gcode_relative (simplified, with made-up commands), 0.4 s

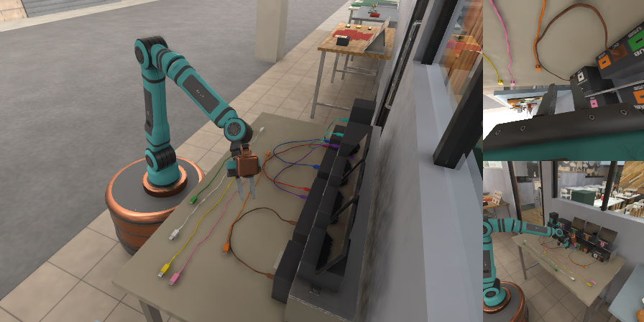R 650 -498 121, 30 -68 -67, 92 40 0, 27. Camera 773 -1183 783, -17 79 -60, 98 22 1

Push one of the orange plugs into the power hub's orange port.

G91 G1 X-28.5 Y-73.8 Z-15.7 A0.3 B-0.2 C-14.5 S27.4
